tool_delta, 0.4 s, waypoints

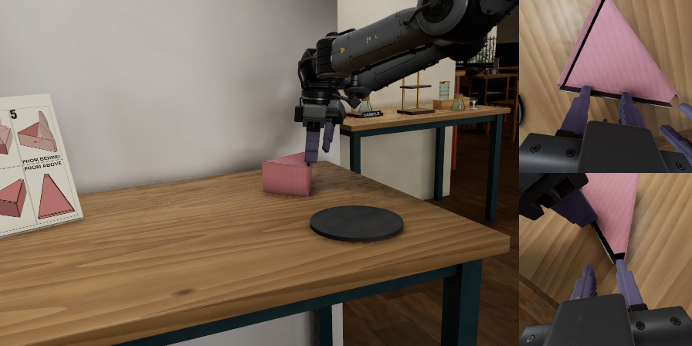R 140 221 1131, -25 84 -49, -88 2 48, 30. L 111 221 1028, -11 99 2, 16 0 99, 40. Base. Camera 306, -1 24 97, 100 6 0

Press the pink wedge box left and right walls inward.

R510512499500500500540 L501500499500500500500 B500500500
